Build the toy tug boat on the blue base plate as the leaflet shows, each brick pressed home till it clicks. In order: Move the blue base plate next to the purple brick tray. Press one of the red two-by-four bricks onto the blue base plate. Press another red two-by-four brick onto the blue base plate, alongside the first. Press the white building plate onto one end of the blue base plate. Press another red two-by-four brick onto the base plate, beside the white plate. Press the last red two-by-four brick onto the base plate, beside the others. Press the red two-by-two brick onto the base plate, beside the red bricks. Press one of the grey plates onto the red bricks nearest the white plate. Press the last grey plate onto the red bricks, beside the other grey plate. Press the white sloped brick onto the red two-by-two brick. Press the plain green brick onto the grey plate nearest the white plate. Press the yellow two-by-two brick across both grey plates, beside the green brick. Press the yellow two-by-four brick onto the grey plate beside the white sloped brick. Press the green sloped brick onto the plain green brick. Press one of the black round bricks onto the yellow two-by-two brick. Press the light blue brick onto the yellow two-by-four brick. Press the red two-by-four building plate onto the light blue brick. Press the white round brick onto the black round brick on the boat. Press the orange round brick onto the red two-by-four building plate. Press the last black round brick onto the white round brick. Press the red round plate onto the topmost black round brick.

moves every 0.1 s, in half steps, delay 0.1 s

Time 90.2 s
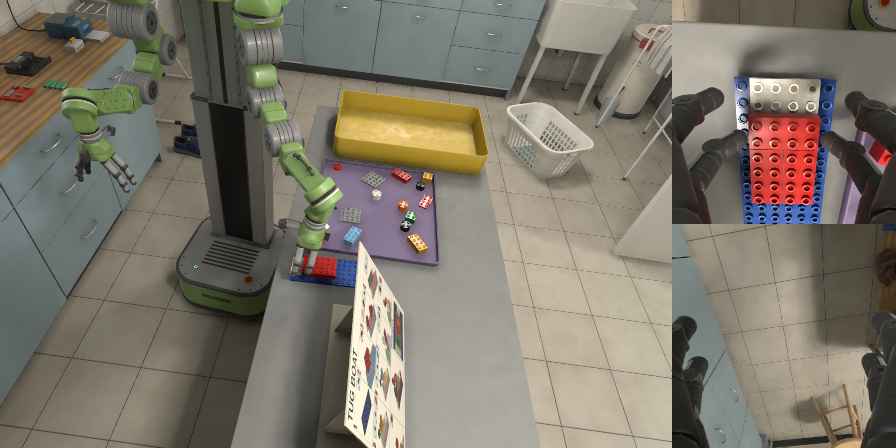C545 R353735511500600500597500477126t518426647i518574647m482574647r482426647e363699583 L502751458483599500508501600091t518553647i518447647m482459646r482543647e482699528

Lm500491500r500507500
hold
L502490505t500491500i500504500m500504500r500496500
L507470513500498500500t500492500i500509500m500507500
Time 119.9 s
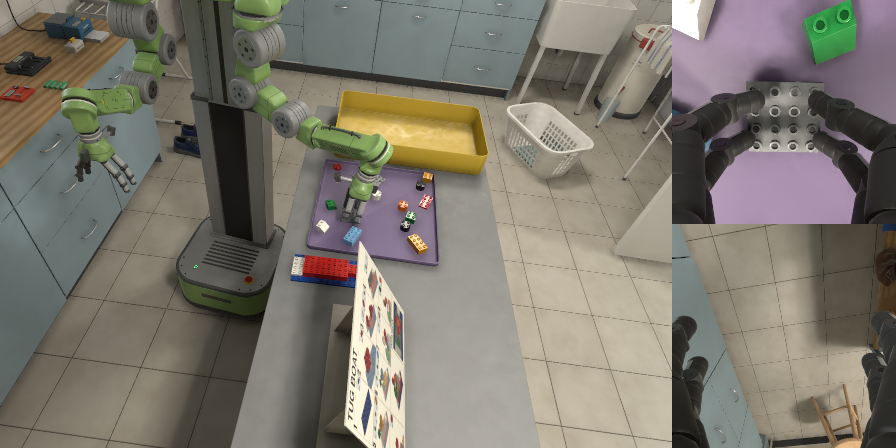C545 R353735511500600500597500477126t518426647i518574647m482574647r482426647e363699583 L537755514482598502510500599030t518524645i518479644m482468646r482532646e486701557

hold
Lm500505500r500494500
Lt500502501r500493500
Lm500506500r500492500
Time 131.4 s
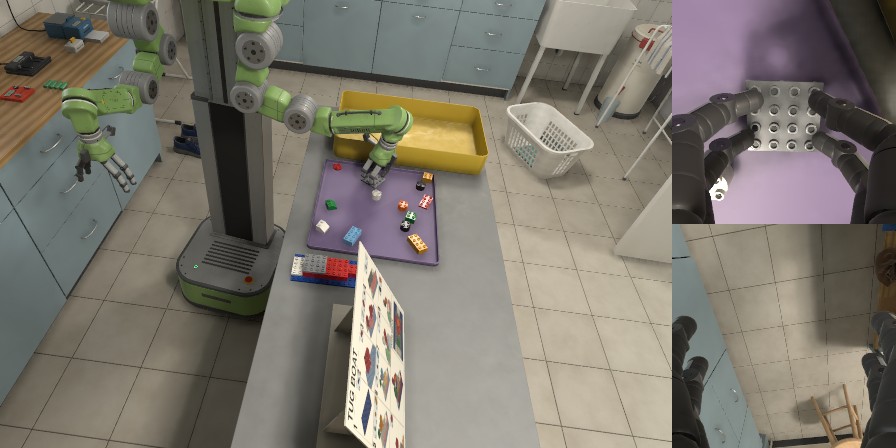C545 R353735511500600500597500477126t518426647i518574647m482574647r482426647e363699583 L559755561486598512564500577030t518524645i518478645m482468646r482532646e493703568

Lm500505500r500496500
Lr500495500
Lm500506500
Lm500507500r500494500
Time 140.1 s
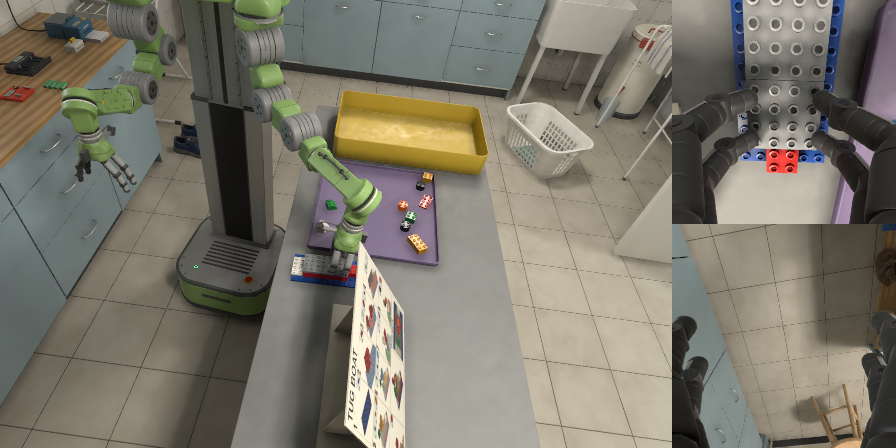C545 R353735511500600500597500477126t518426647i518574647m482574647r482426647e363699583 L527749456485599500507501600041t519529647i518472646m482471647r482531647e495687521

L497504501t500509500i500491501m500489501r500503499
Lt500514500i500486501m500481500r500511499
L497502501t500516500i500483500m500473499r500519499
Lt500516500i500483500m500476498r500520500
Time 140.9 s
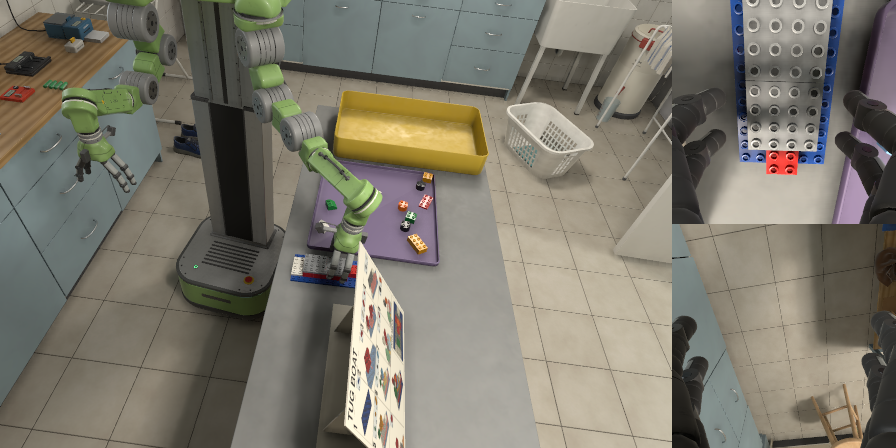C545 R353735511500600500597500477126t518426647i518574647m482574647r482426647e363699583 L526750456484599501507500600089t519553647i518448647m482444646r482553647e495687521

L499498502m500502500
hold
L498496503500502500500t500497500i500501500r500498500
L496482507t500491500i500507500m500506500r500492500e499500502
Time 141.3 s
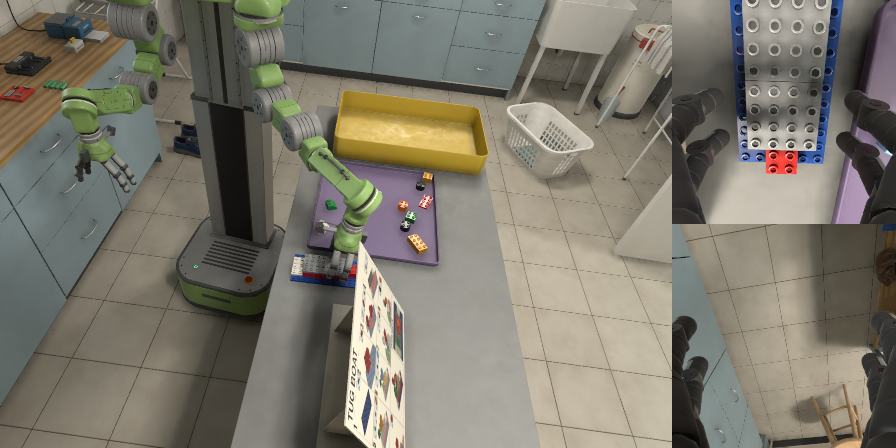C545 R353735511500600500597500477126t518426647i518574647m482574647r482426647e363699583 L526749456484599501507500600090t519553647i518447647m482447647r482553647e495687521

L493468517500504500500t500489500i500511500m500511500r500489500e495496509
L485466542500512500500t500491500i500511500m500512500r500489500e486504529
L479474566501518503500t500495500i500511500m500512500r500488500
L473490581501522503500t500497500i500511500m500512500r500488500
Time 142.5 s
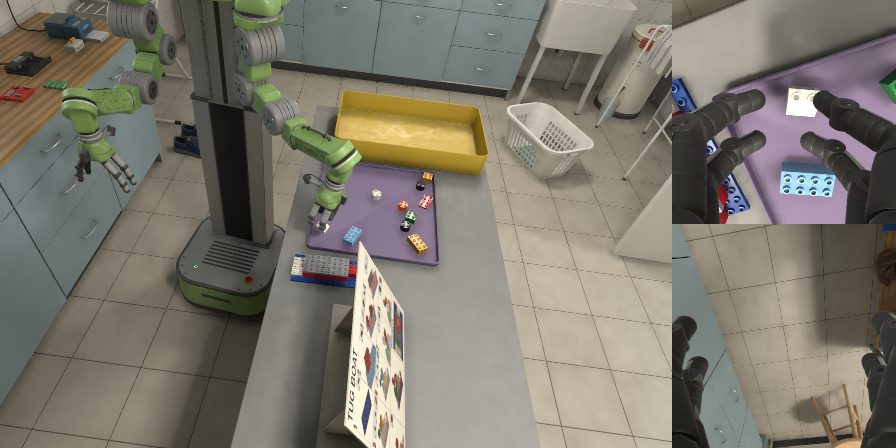C545 R353735511500600500597500477126t518426647i518574647m482574647r482426647e363699583 L514745495484598507545501589033t519528645i518479645m482478645r482521645e478696552

L494516519
Lm500494502
L498504503m500497501
hold
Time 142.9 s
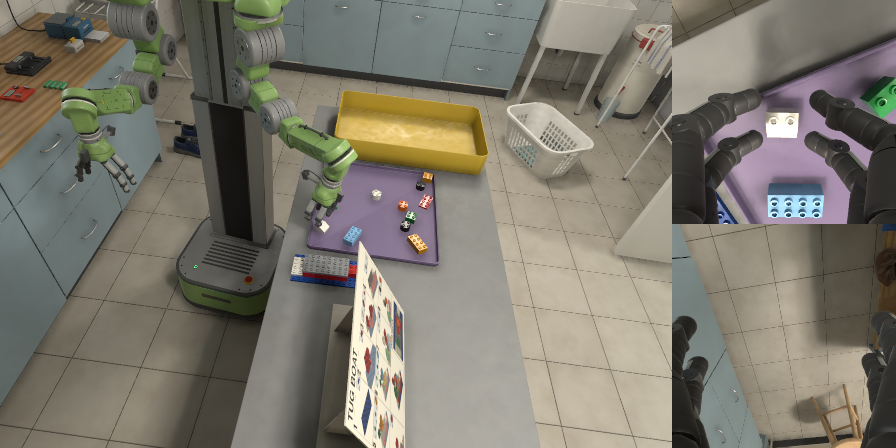C545 R353735511500600500597500477126t518426647i518574647m482574647r482426647e363699582 L512748500484598509550500587036t519526646i518474646m482474646r482526646e476698555

hold
L498514503
L496528503
L497530501
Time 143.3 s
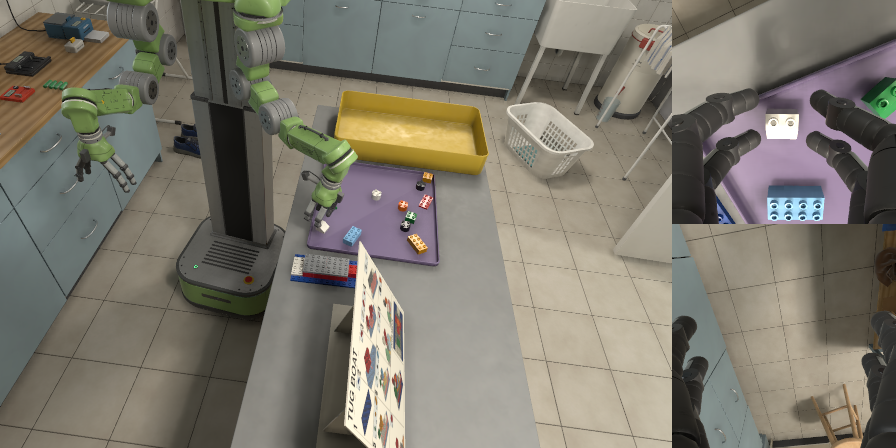C545 R353735511500600500597500477126t518426647i518574647m482574647r482426647e363699583 L512750500483598510550500587038t519527646i518473646m482473647r482527646e476699555

L497522501
L499512502
hold
hold
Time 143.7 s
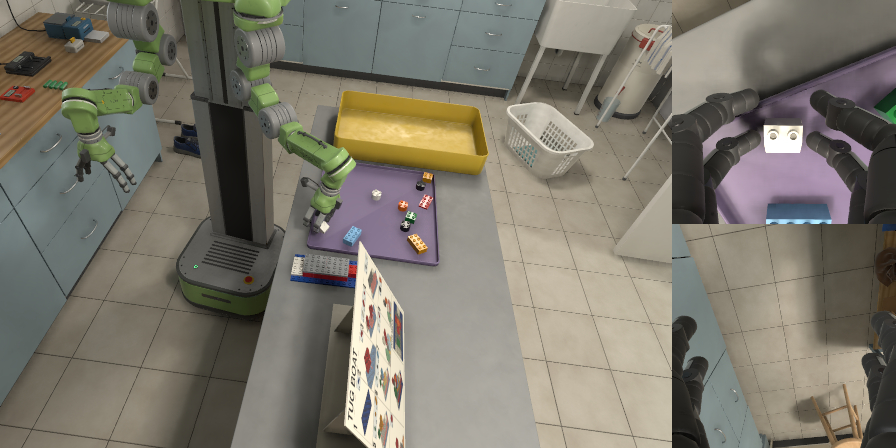C545 R353735511500600500597500477126t518426647i518574647m482574647r482426647e363699583 L512755500483598510550500587038t519527646i518473646m482473647r482527646e476702555

hold
Lt500498500i500502500m500503500r500498500
L499500502t500495500i500504500m500505500r500496500
Li500504500m500505500
L499500502t500495500i500504500m500505500r500496500
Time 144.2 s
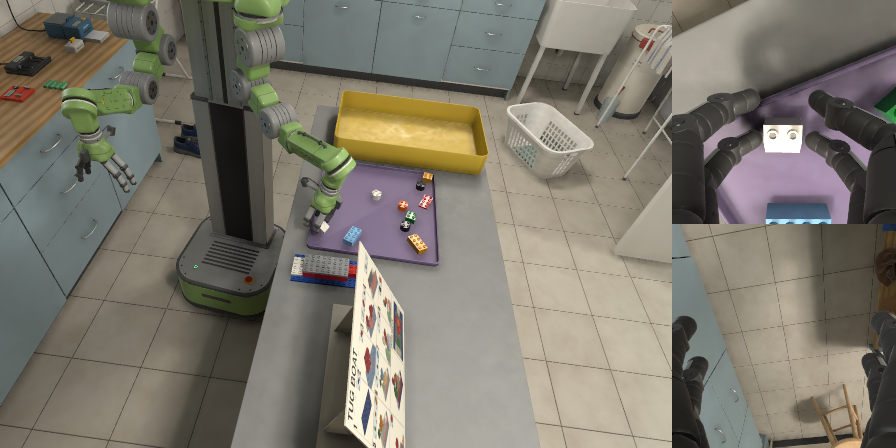C545 R353735511500600500597500477126t518426647i518574647m482574647r482426647e363699583 L512755500483598510550500587034t519525646i518475646m482475647r482525646e476702555

Li500504500m500504500r500496500
Lt499500500i500501500m500502499r500499500
Lt500495498i500508497m500510496r500491497
Lt500488495i500517493m500520492r500481493
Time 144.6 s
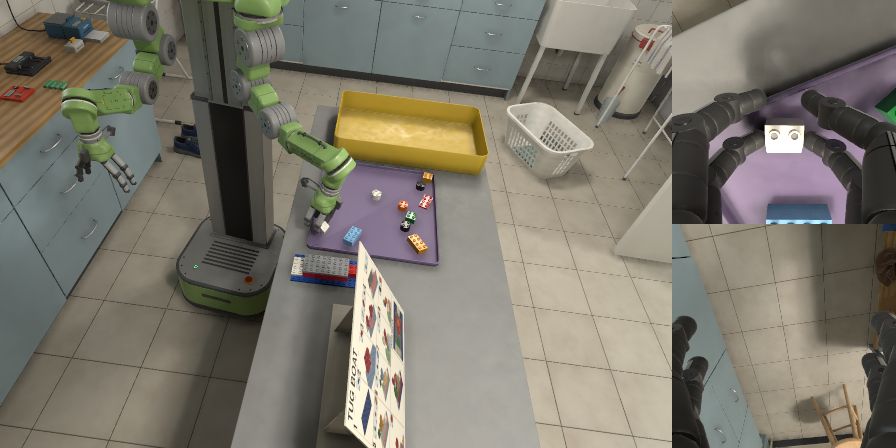C545 R353735511500600500597500477126t518426647i518574647m482574647r482426647e363699583 L512755500483598510550500587025t519520646i518479646m482478647r482523647e476702555

Lt500482492i500525489m500528488r500472488
Lt500487494
Lt500496498i500507497m500524490r500476490
Lt500512505i500485507m500501501r500496501
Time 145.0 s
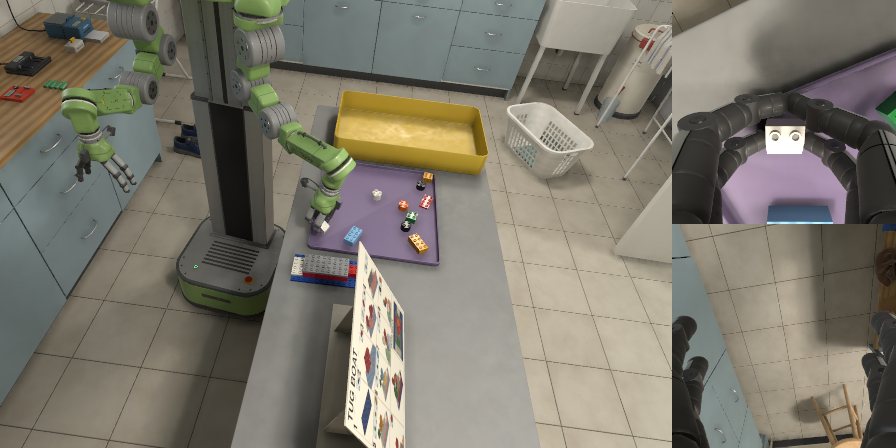C545 R353735511500600500597500477126t518426647i518574647m482574647r482426647e363699583 L512755500483598510550500587000t518507641i518496639m482480646r482522646e476703555

Li500484507
Lt500509504i500487506r500495501
L499498502500498500500i500493503m500503500r500494500
L500482496m500504500r500493500
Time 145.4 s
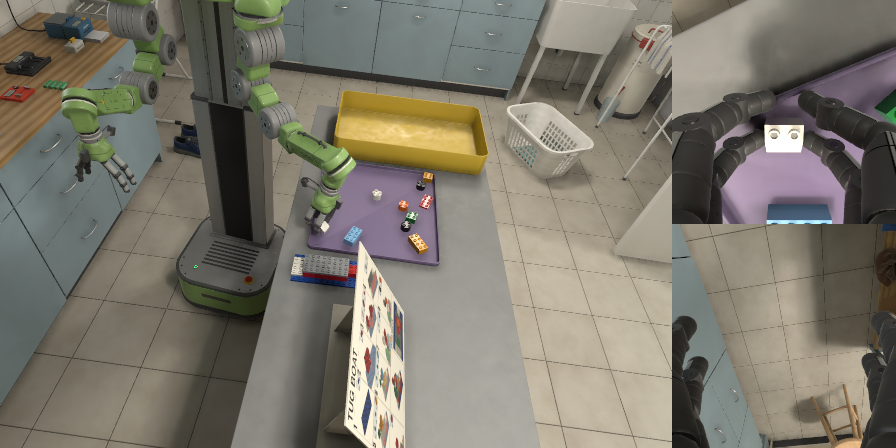C545 R353735511500600500597500477126t518426647i518574647m482574647r482426647e363699583 L512755500484598510550500587018t519518646i518484645m482478647r482522648e476702555

L505464487500496500500i500499500m500505499r500493498
L520456465500490500500m500506499r500493498
L531460442500482500500m500507498
L540470426500478500500m500508498r500493498
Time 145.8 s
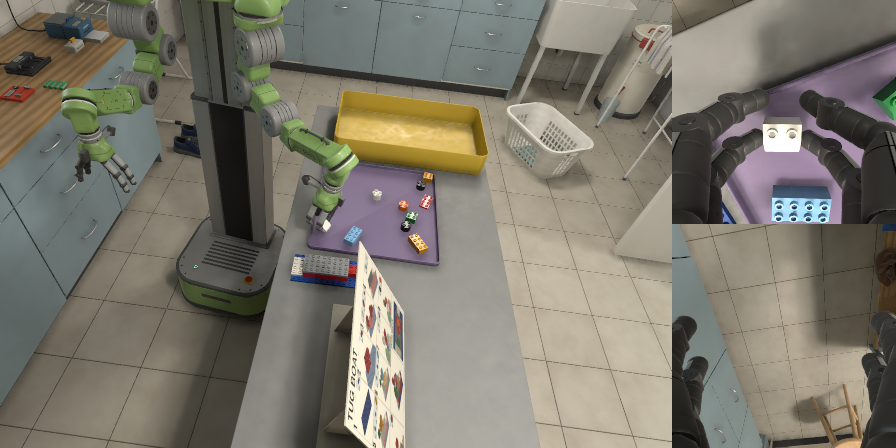C545 R352735511500600500597500477126t518426647i518574647m482574647r482426647e363699583 L514749496483598509546500589022t519519646i518481647m482477648r482521648e478698552

L542480421498476499500m500509497r500493497
L543482419498476499500m500510497
L543482419498476499500r500492497
L542482418497476498500m500510497
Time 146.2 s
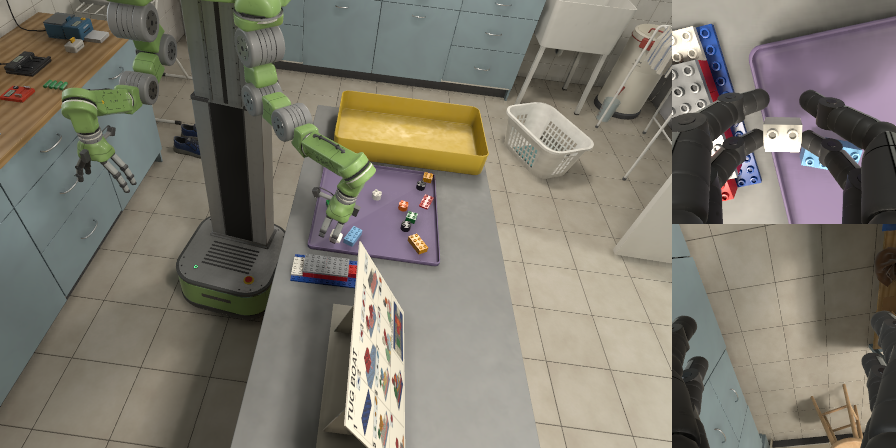C545 R353735511500600500597500477126t518426647i518574647m482574647r482426647e363699583 L522744479481598507530499595022t519519646i518481647m482478648r482521647e489691536

L541484420497476498500m500511496r500491497
L538488429497478498500
L533494438497480498500m500511496r500490496
L521504459497488496500m500511496
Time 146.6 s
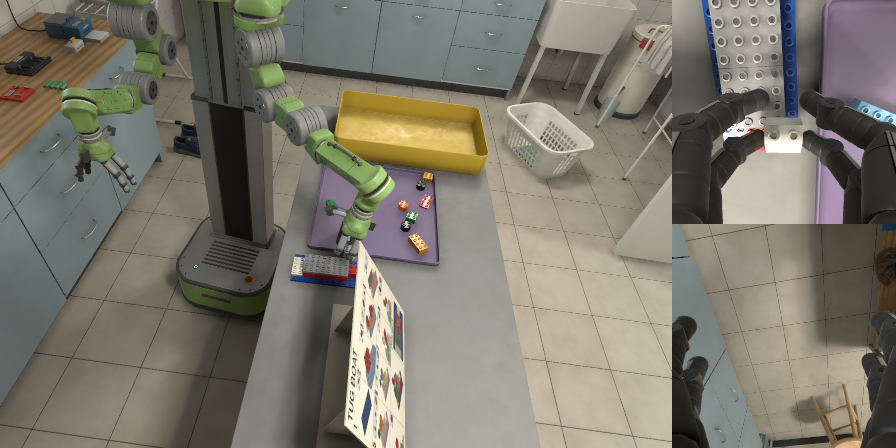C545 R353735511500600500597500477126t518426647i518574647m482574647r482426647e363699583 L531741461480598504514499599022t519519646i518481647m482479647r482522647e499682522

L510510483497494496500m500512496r500489496
L502508497r500488496
hold
Lm500513496r500487496
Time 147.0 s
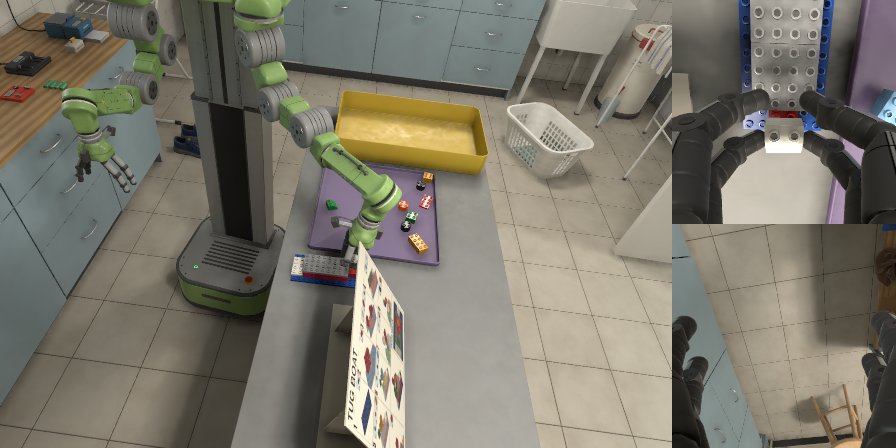C545 R353735511500600500597500477126t518426647i518574647m482574647r482426647e363699583 L535743455481598502507499600022t519519646i518481647m482479647r482522647e502680517

Lr500486496
L497498501
L487496502m500514496r500485496
L476494505500502500500
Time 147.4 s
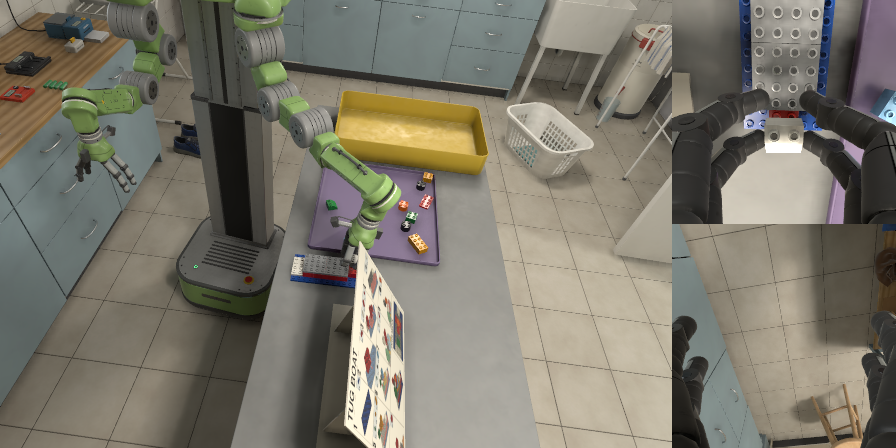C545 R353735511500600500597500477126t518426647i518574647m482574647r482426647e363699583 L534743455481598502507500600022t519519646i518481647m482479647r482522647e502681517

L478496506r500485496
L485498506m500515495r500484495
L492498502
L496498503m500516495r500484495
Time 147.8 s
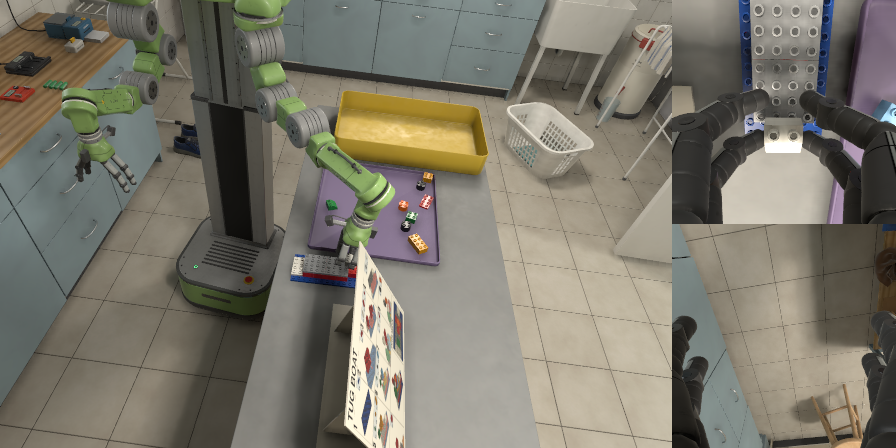C545 R353735511500600500597500477126t518426647i518574647m482574647r482426647e363699583 L531742455481598502508500600022t519519646i518481647m482479647r482521647e499682518

hold
Lm500517495r500483495
hold
Lr500482494
L491496504m500518494
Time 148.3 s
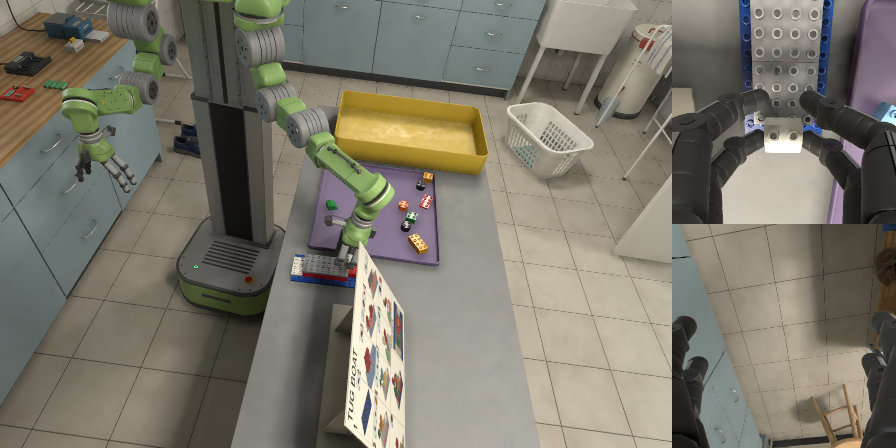C545 R353735511500600500597500477126t518426647i518574647m482574647r482426647e363699583 L530743455481598502508500600022t519519646i518481647m482479647r482521647e499682518

L481496505500502500500e488512505
L478496506m500519494
L482498504r500481493
L491498504m500519493
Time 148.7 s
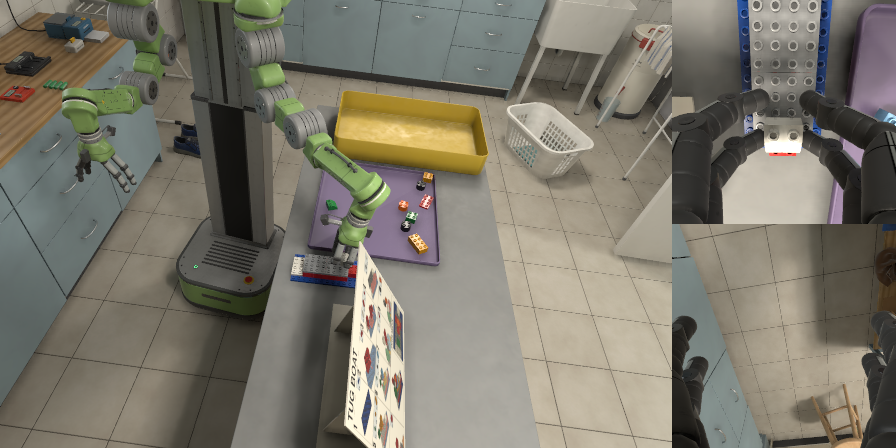C545 R353735511500600500597500477126t518426647i518574647m482574647r482426647e363699583 L528742456481598502509500600022t519519646i518481647m482479647r482521647e497683519

Lm500520493
Lr500480492
hold
Lm500521492
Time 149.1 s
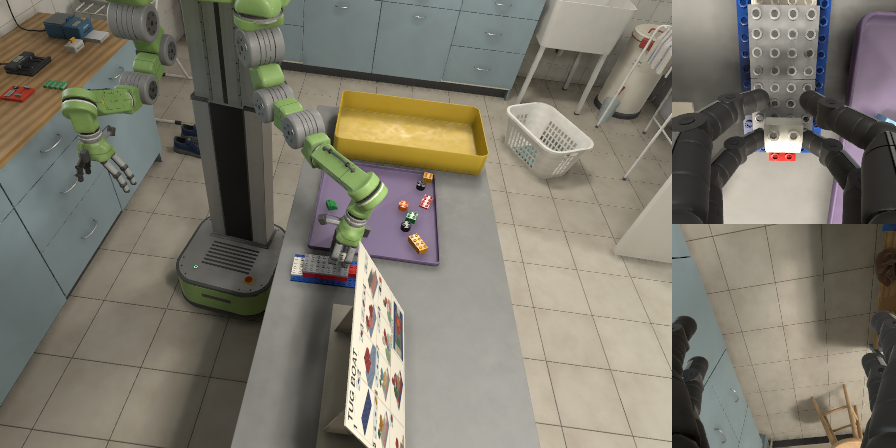C545 R353735511500600500597500477126t518426647i518574647m482574647r482426647e363699583 L527742456481598502509500600022t519519646i518481647m482479647r482521647e497684520

L503496502r500480492
L523496499499500502500r500479492
L539496499m500522491
L537498500r500479491
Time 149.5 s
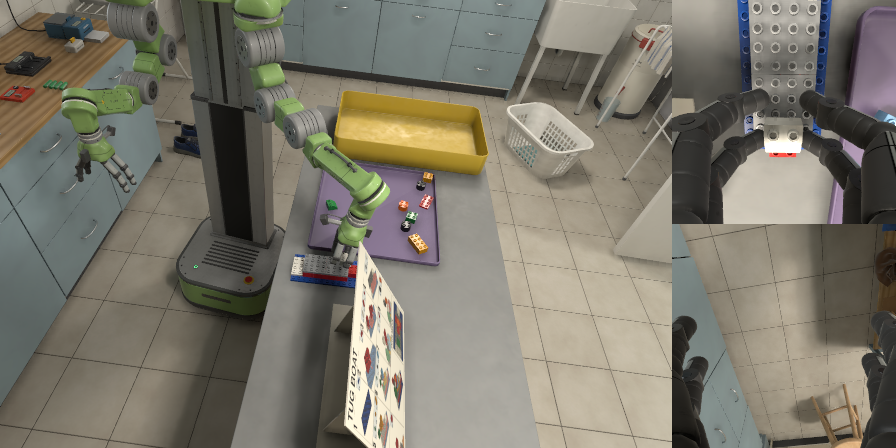C545 R352735511500600500597500477126t518426647i518574647m482574647r482426647e363699583 L529742456480598502509500600022t519519646i518481647m482479647r482521647e498683519

L523498499
Lm500522491r500478491
L499496502m500523491
Lr500477491
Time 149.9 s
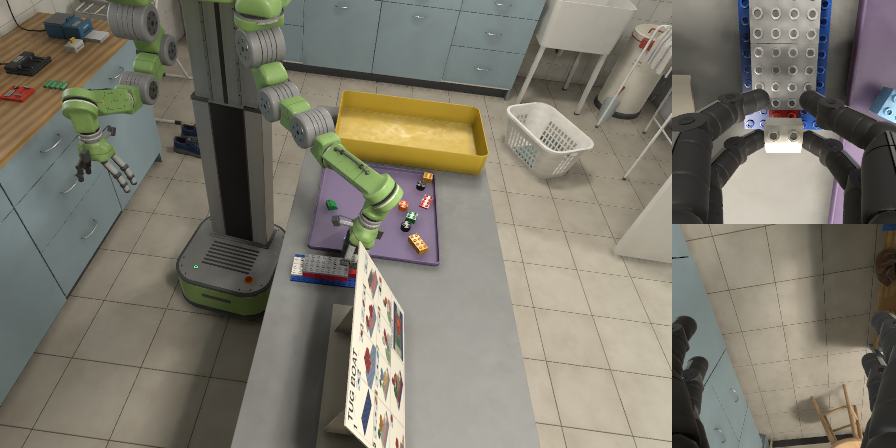C545 R353735511500600500597500477126t518426647i518574647m482574647r482426647e363699583 L535742455480598502509500600022t519519646i518481647m482479647r482521647e502680517

Lm500523490
hold
L498498503500498500500m500524490
L489498503r500476490
